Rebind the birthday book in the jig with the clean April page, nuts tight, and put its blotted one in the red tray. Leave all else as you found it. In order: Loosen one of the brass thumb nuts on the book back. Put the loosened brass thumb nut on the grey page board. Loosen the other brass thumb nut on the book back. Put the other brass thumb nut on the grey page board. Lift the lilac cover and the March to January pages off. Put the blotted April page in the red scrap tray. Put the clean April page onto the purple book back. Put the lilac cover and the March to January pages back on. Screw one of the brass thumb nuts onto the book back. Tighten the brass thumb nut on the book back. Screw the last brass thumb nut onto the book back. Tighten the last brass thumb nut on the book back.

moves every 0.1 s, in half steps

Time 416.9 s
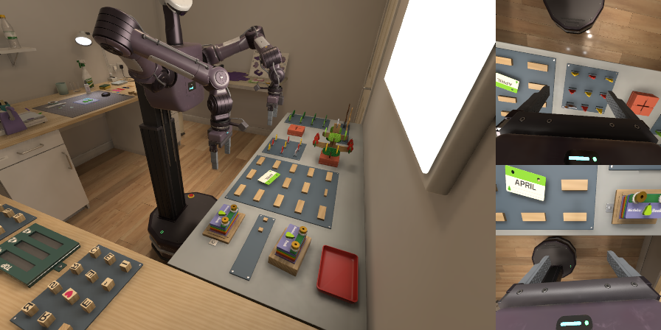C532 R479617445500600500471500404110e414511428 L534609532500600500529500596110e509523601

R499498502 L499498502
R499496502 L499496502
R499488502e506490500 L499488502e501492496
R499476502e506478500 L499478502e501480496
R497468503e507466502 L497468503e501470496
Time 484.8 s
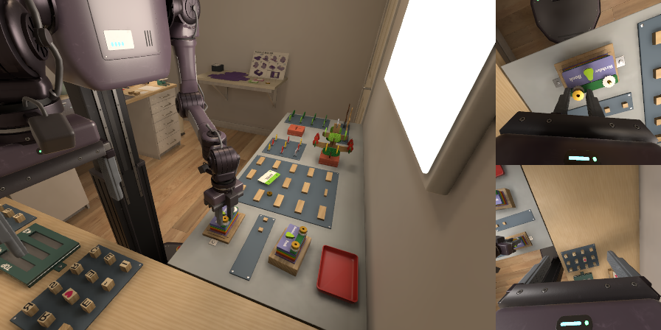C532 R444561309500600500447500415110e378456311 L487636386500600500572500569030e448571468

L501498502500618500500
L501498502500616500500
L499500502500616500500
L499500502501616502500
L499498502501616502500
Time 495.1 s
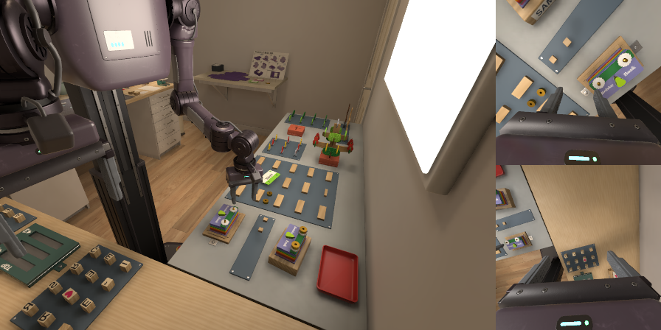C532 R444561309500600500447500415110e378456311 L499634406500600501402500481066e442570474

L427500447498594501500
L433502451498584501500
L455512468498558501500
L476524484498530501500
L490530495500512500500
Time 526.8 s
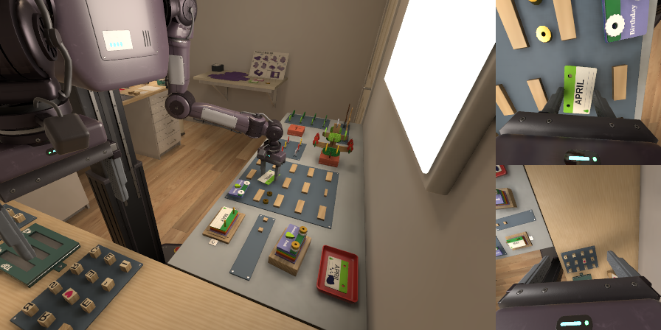C532 R447561309500600500449500414110e380456308 L528647463500600500419500559056e440571468

L499470502
L498464501
L500468500
L501480502
hold
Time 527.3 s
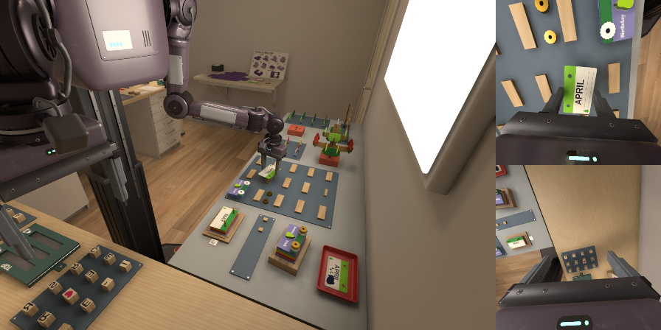C532 R447561309500600500449500414110e380456308 L528639463500600500419500559056e438570468

L499500502
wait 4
L496500501
hold
hold
hold
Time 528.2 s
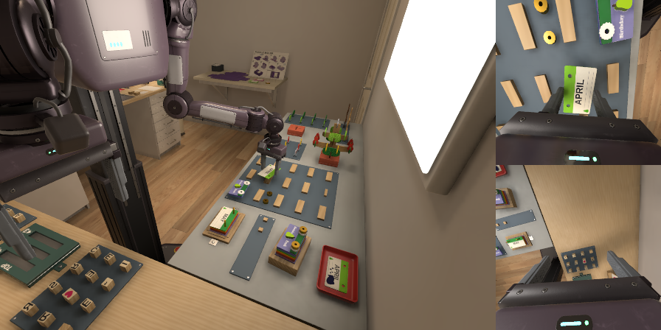C532 R447561309500600500449500414110e380456308 L527640463500600500419500559056e438570468

L497476497
L490456486
L473468460500496500500
L455488434500492500500
L447496422500490500500
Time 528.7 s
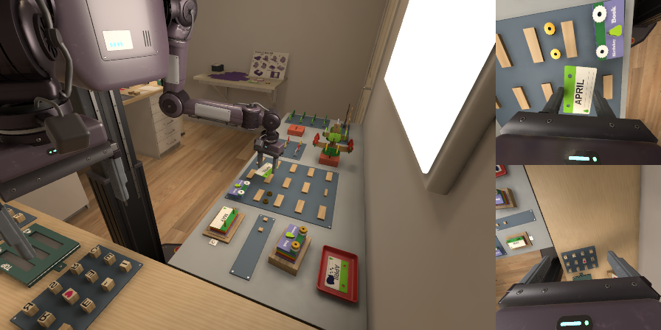C532 R447561309500600500449500414110e380456308 L522633454500600500418500557056e433570470

L449500422500490500500
L449500423500492500500
L449500422500492500500
L449500422498492501500
L451500421498492501500
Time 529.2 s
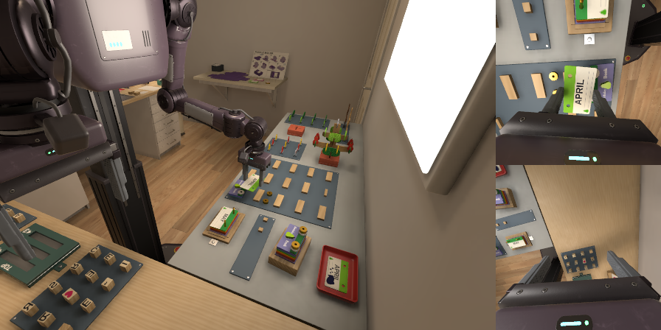C532 R447561309500600500449500414110e380456308 L509633434500600501413500550056e431569477

L449500422500492500500
L449500423500492500500
L449500423498490501500
L449498422498490501500
L449498422498492501500
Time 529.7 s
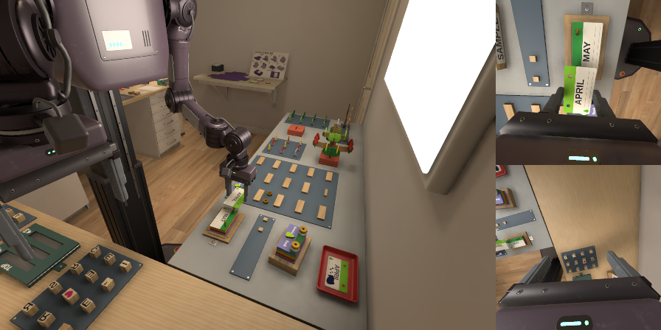C532 R447561309500600500449500414110e380456308 L494634409500600501409500541056e437570478

L452500425498492501500
L464506444500494500500
L477510465
L487506485498498501500
L495500497
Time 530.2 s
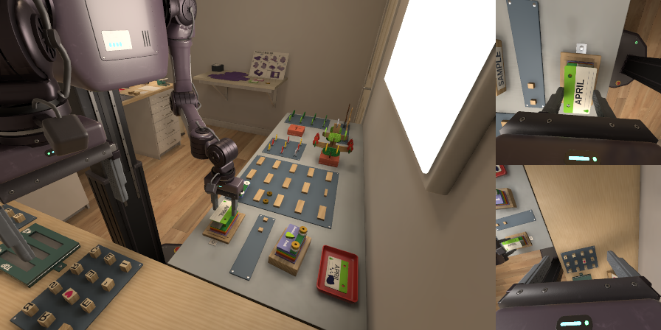C532 R447561308500600500449500414110e380456308 L486635395500600501407500537056e442571472

hold
hold
L501502502
L501506502
L499508502
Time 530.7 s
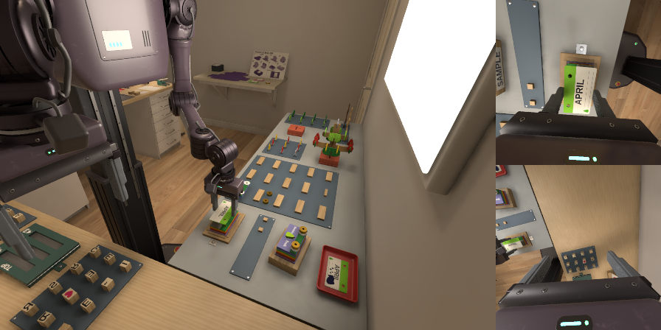C532 R447561309500600500449500414110e380456308 L486636395500600500407500537056e441571471

L499506504e499500504
hold
hold
hold
hold
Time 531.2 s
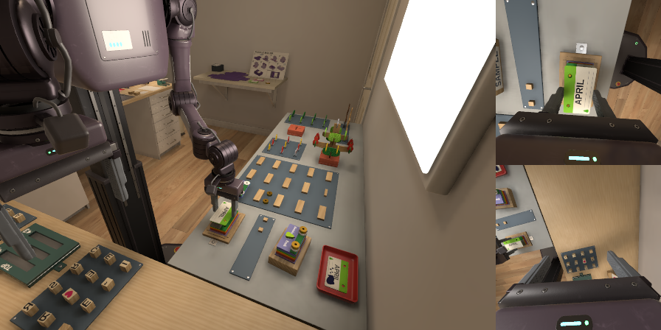C532 R447561309500600500449500414110e380456308 L486637396500600500407500537056e441570472

L498508501
L499516502
L499518502
L501516502
L501514502
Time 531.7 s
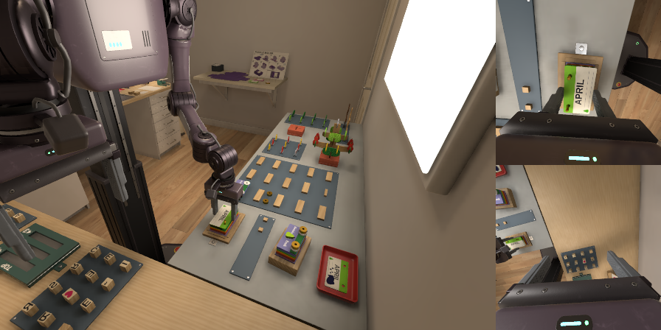C532 R447561309500600500449500414110e380456308 L486641395500600500407500537056e440570471

L501510502500500500509
L499504502
hold
hold
hold
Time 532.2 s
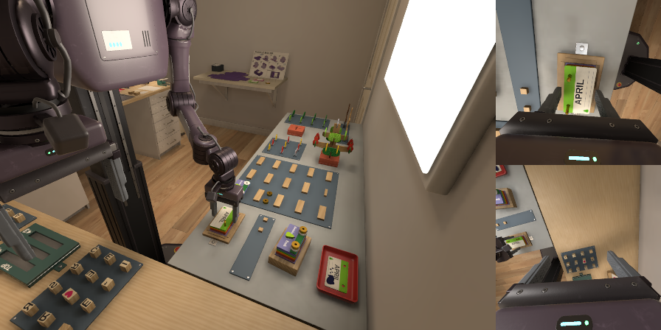C532 R447561309500600500449500414110e380456308 L486642395500600500407500537065e439570470

hold
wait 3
L500474506
L503452516
L511462549
L520484586500498500503
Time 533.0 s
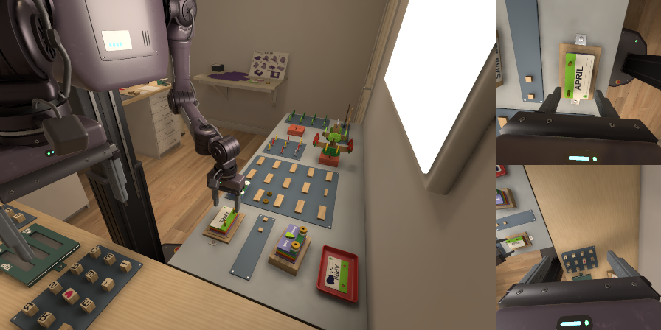C532 R447561308500600500449500414110e380456308 L487635403500600500407500537065e439570476

L523496604
L526498605500498500504
L526500605500498500500
L525500603500498500500
L524502599
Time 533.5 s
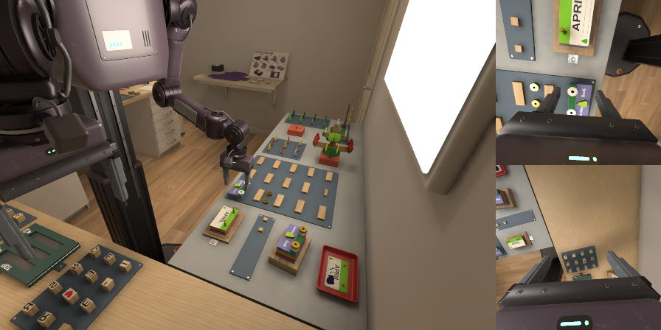C532 R447561309500600500449500414110e380456308 L495635431500600500406500535069e424566483

L522508592502498499500
L514524560
L506536525
L502526508
hold
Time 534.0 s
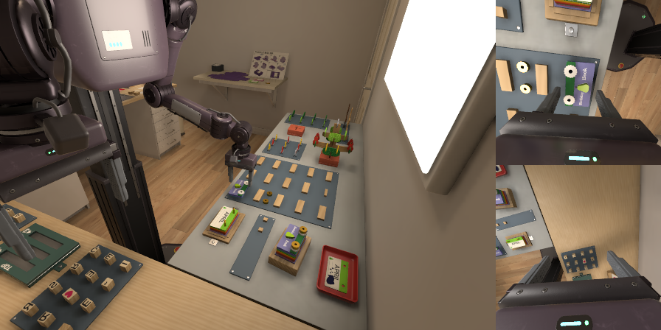C532 R447561309500600500449500414110e380456308 L497641442500600500406500534069e418565479

hold
hold
L499512502
L501524502
L501528502498498501500
L501526502
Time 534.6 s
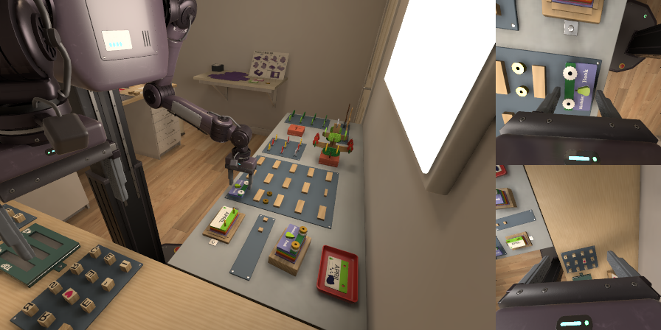C532 R447561309500600500449500414110e380456308 L497645442500600500406500534069e418565477

L501516502
hold
hold
L499500504499500498485
hold
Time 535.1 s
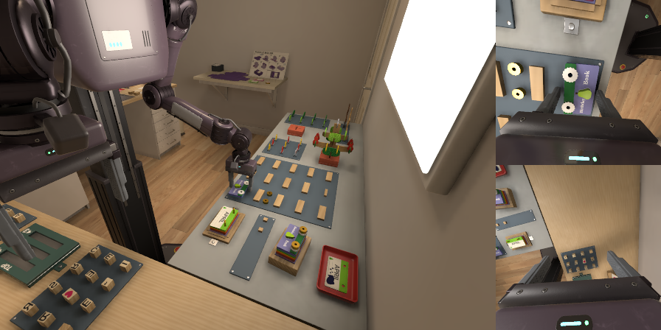C532 R447561309500600500449500414110e380456308 L497647442500600500406500533069e418565476

hold
hold
hold
hold
L499492502500500500497
L499484502
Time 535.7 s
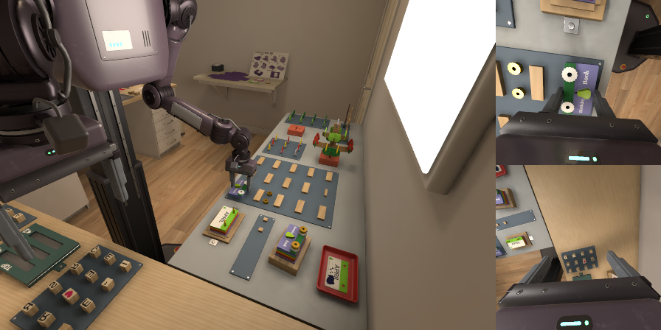C532 R447561309500600500449500414110e380456308 L497646442501600500406501533056e418565476

L499482502
L501482502
hold
hold
hold
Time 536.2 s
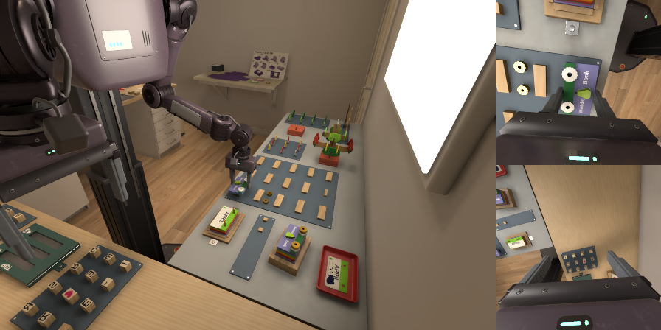C532 R447561309500600500449500414110e380456308 L497643442500600500406500533056e418565477

L499498502
L499494502
L498472501
L498452494
L489454466501502502500
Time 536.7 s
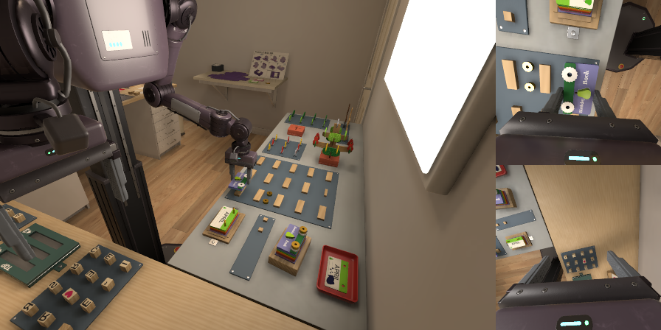C532 R447561309500600500449500414110e380456308 L497636440501600500406501533056e418565480

L482468434
L479484417500502500500
L476496409
L474500408498502501500
L474498408
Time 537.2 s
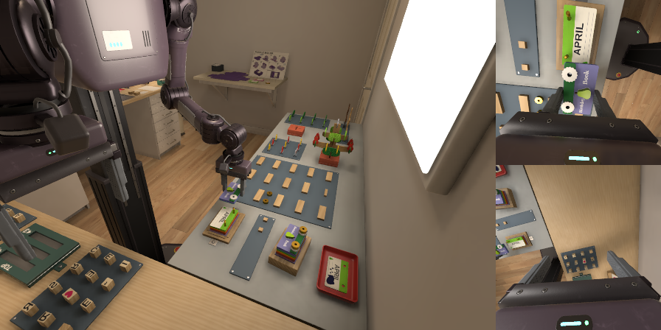C532 R447561308500600500449500414110e380456308 L491634416500600500406500535056e431568483

L474498408500502500500
L477498411
L482504434498502501500
L487508458
L494506481
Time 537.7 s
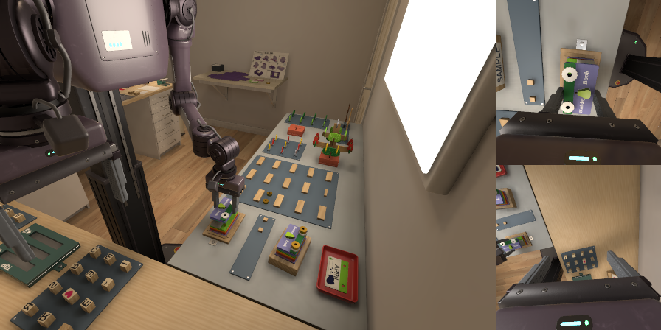C532 R447561308500600500449500414110e380456308 L486635397500600500407500537056e441570473

hold
hold
hold
L499502502
L499506502
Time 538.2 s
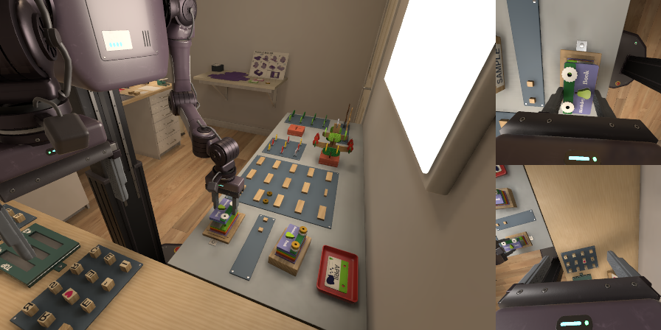C532 R447561309500600500449500414110e380456308 L486636397500600500407500537056e440570473

L499508502
L499506502
hold
hold
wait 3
L501498504
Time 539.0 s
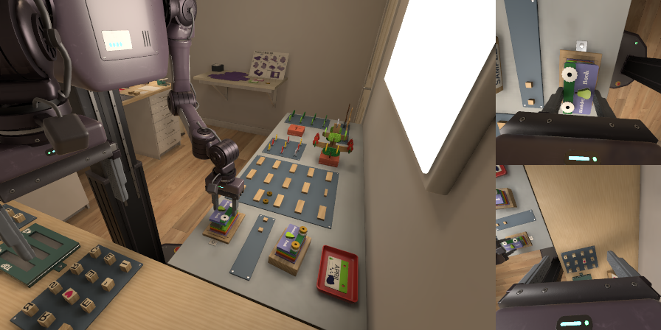C532 R447561309500600500449500414110e380456308 L486637397500600500407500537056e440570472

hold
hold
hold
L499510502
L499520502
L499520502
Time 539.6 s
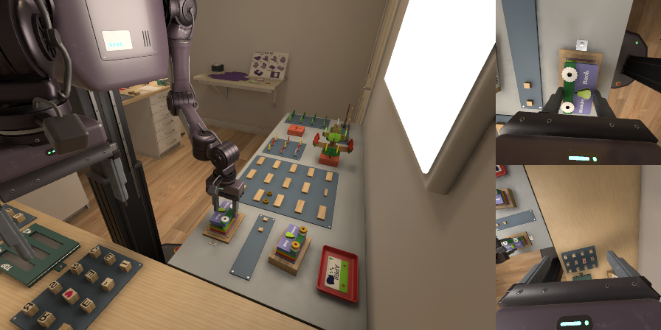C532 R447561309500600500449500414110e380456308 L486639397500600500407500537056e439570471

L499516502e499500498
L499508502
hold
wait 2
L499498502500500500510
hold
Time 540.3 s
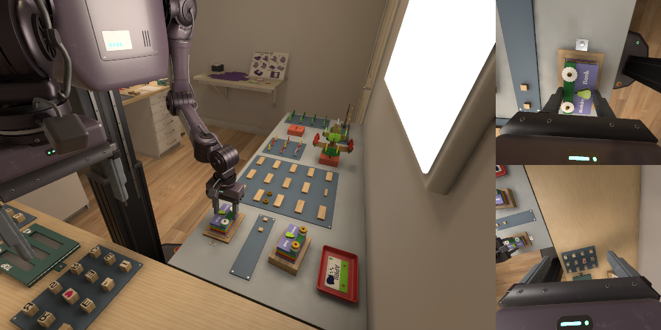C532 R447561309500600500449500414110e380456308 L486641397500600500407500537056e439570472

hold
L501500502
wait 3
L499498502
hold
hold
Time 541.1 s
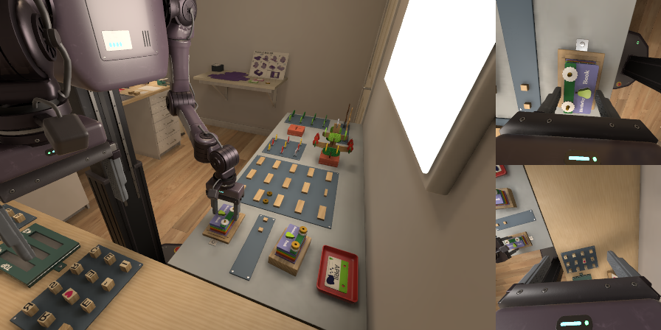C532 R447561309500600500449500414110e380456308 L486641397500600500407500537066e439570472

L499476502
L502454506500496500496
L519456521500478500500
L539470540500456500490
L554484555500438500500
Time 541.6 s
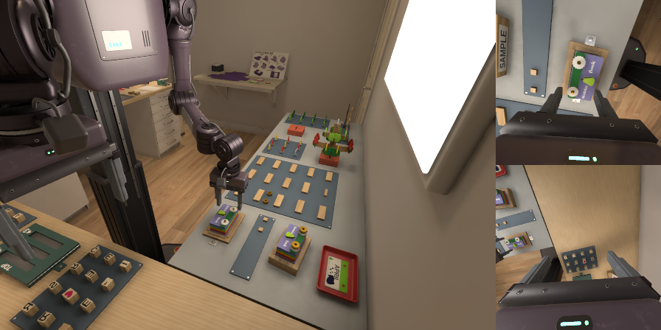C532 R447561309500600500449500414110e380456308 L491633401500600500402500520056e440570474

L565494564500426500494
L569500569500422500500
L571500568500420500493
L571498568499420498500
L571498568499420498494
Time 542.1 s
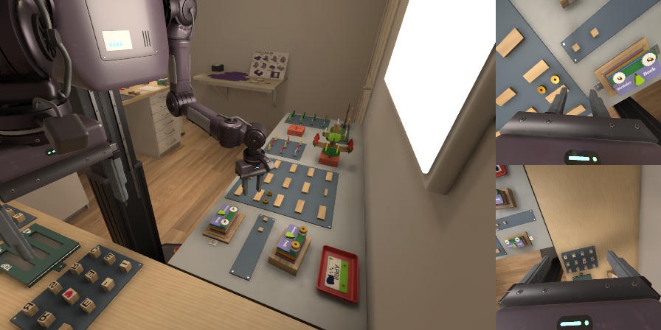C532 R447561309500600500449500414110e380456308 L508632417500600499411499455043e440571471

L570500571502420499500
L569502567502424499497
L554518553500440500500
L534534536500460500500
L514542519502482499500e502496464
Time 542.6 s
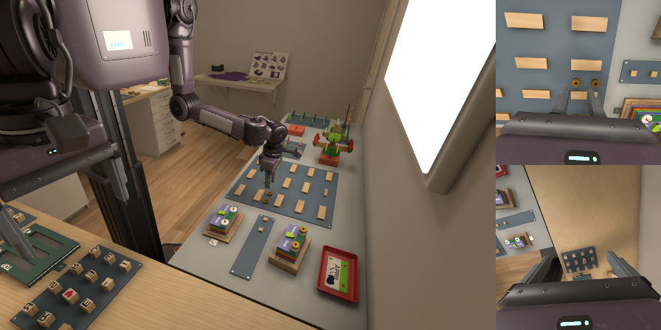C532 R447561309500600500449500414110e380456308 L526636434500600499461499408034e446570461

L504540507e496496472
L499524502499500498500e499498482
hold
L499500502
hold
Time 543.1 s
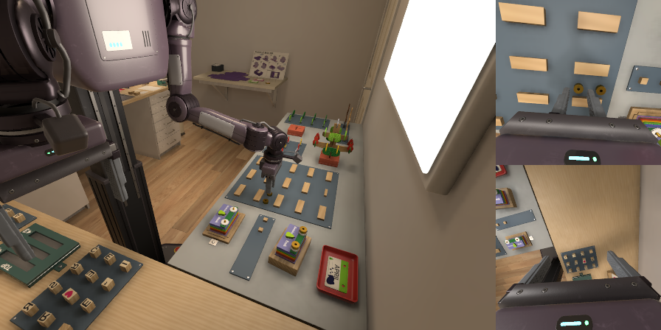C532 R447561309500600500449500414110e380456308 L526642435500600500463500407034e445570457

L499502502
L498512501
L500522500
L500526500
L498526501e503498491
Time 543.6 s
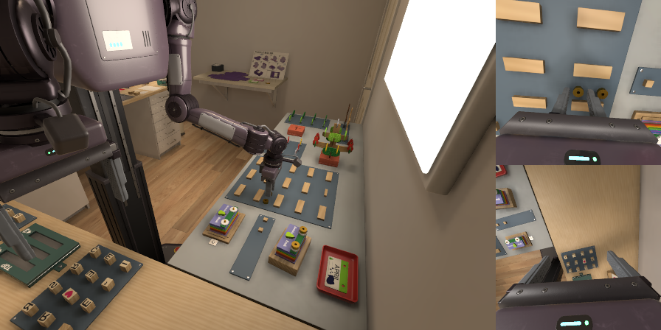C532 R447561309500600500449500414110e380456308 L526646435500600500463500407034e445570454

L499514502
L499504504
hold
L500498500500500500479
L500498500
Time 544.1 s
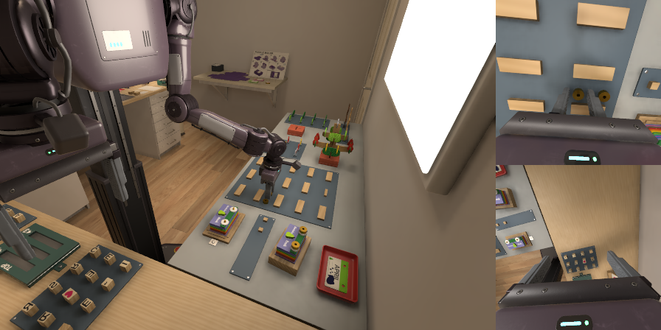C532 R447561309500600500449500414110e380456308 L526648434500600500463500407034e445569454

hold
hold
hold
hold
hold
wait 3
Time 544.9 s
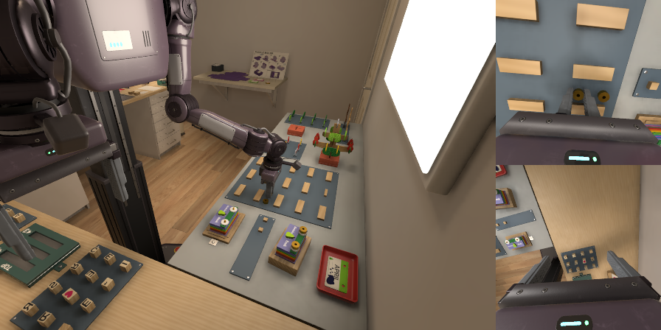C532 R447561309500600500449500414110e380456308 L526648434500600500463500407020e445569454

L499490502
L499480502
L499476502
L499478504
L499486502
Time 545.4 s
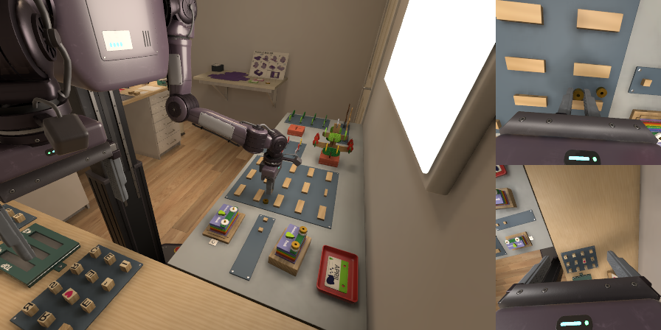C532 R447561309500600500449500414110e380456308 L526644435500600500463500407020e444570457

hold
hold
hold
L501472502
L496446499500502500500
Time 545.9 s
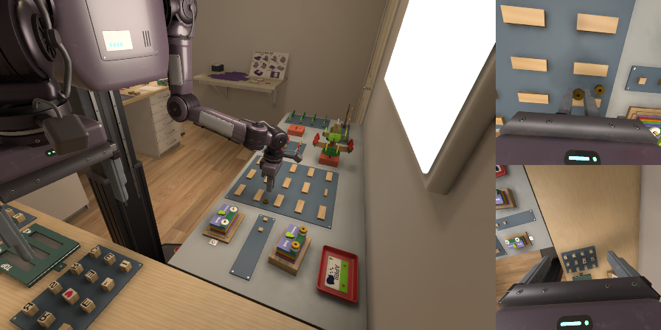C532 R447561308500600500449500414110e380456308 L526639434501600500463500407020e445570458

L475446478500514500500
L453458456500526500500
L435476438501534502500
L424492429499538502500
L423498425498540501500
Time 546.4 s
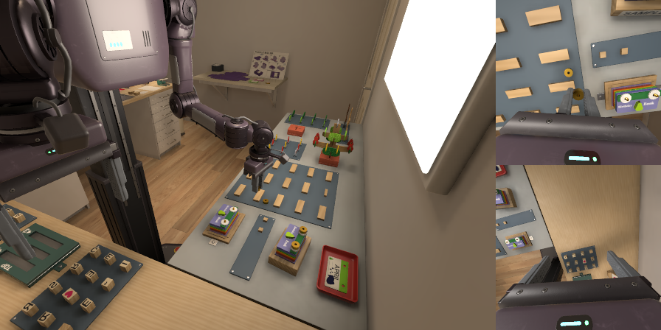C532 R447561309500600500449500414110e380456308 L511632419500600500438500422020e443571469

L425500425500542500500
L427500426500540500500
L431500431498538501500
L450506453498528501500
L471512473498514501500
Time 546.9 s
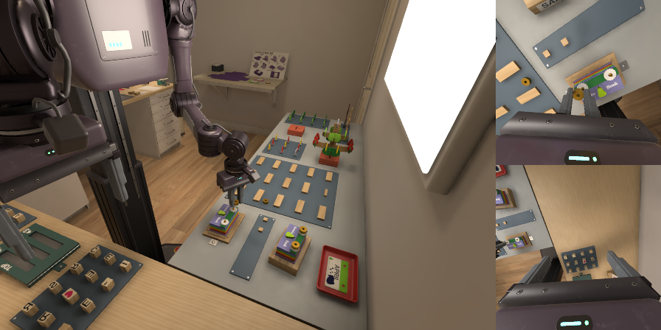C532 R447561308500600500449500414110e380456308 L494633402501600500416501446020e443571470

L486508490498506501500
L496502499
hold
hold
L499502502
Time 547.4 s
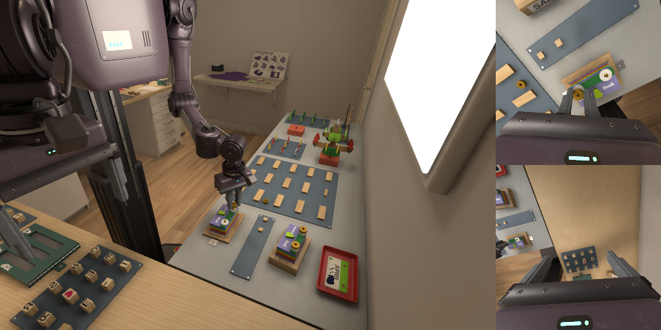C532 R447561309500600500449500414110e380456308 L493634401500600500415500447020e441571468

L499506502
L501508502e498500499
L501506502e498500501
L499504504
hold
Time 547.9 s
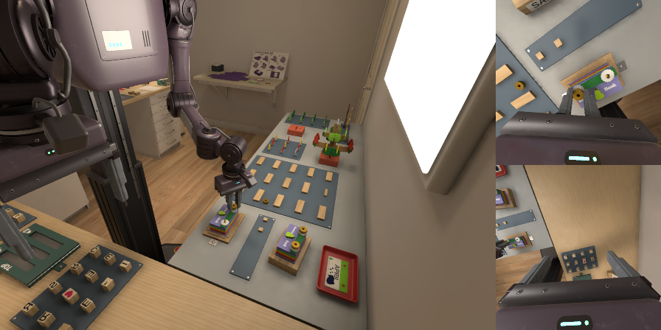C532 R447561309500600500449500414110e380456308 L493636401501600500415500447020e440571469

hold
L499500502501550502500
L499500502501600502500
L497500505500616500500
L497500505500616500500
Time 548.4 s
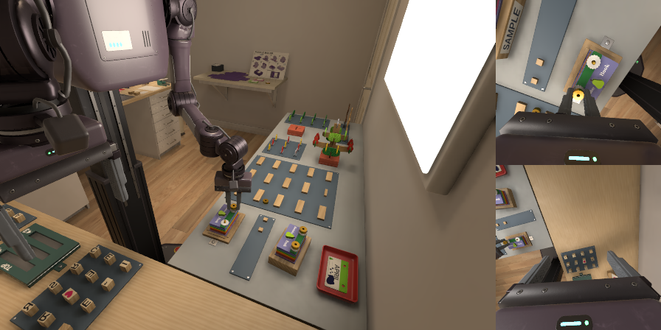C532 R447561309500600500449500414110e380456308 L493636400501600500401501515020e440571472

L499500504500618500500
L499500504500618500500
L499500504500616500500
L499500502500616500500
L499500502502616499500
